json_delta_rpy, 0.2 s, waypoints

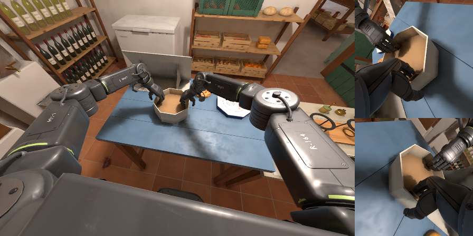R 608 38 76, 11 -20 -97, 2 98 -20, 40, tips 13 13 104, 17 65 105, 4 65 105, -10 66 102, -24 67 92. L 609 239 76, 11 22 -97, 0 98 22, 40, tips 12 -13 104, 17 -65 105, 3 -65 105, -11 -66 102, -23 -68 92. Base. Camera 127 15 599, 58 11 -81, 18 -98 0

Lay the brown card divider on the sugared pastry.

{"right": {"position": {"x": 0.5, "y": 8.7, "z": 2.0}, "rotation": {"roll": -0.1, "pitch": 0.0, "yaw": 0.0}, "grip": 0.70, "thumb": {"thumb_x": 0.0, "thumb_y": -9.2, "thumb_z": 0.0}, "index": {"index_x": 0.0, "index_y": 9.5, "index_z": 0.0}, "middle": {"middle_x": 0.0, "middle_y": 10.6, "middle_z": -1.0}, "ring": {"ring_x": 0.0, "ring_y": 9.3, "ring_z": 0.0}, "little": {"little_x": 0.0, "little_y": 9.9, "little_z": -1.0}}, "left": {"position": {"x": -0.3, "y": -8.9, "z": 2.1}, "rotation": {"roll": 0.5, "pitch": -0.5, "yaw": 0.3}, "grip": 0.69, "thumb": {"thumb_x": 0.0, "thumb_y": 9.3, "thumb_z": 0.1}, "index": {"index_x": 1.1, "index_y": -9.5, "index_z": 0.0}, "middle": {"middle_x": 1.0, "middle_y": -10.1, "middle_z": 0.0}, "ring": {"ring_x": 0.0, "ring_y": -9.2, "ring_z": 0.0}, "little": {"little_x": 0.0, "little_y": -8.8, "little_z": -1.0}}, "base": {"forward": 0.1, "left": 0.2, "turn_left": 0.0}}
